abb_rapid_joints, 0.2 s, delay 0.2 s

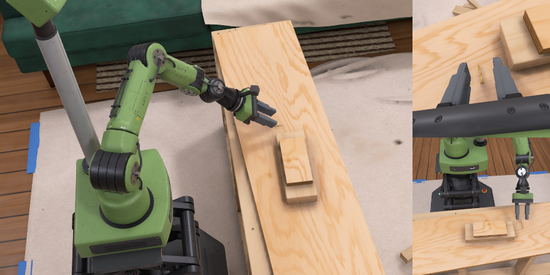R joints -72 70 -28 95 20 -1 -111, 464 313 632, 76 -8 -64, -10 -99 0, 36. Torso joints 10. Camera 295 -987 2220, -2 62 -78, 99 -10 -10
MoveAbsJ [-72.1,69.9,-28.4,95.2,20.2,-1.0,-111.1], vmax, fine, tool0;
g_MoveTo 36.3;
Set_torso [9.9];

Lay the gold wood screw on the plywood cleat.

MoveAbsJ [-72.0,70.2,-28.5,96.8,18.8,-5.5,-113.1], vmax, fine, tool0;
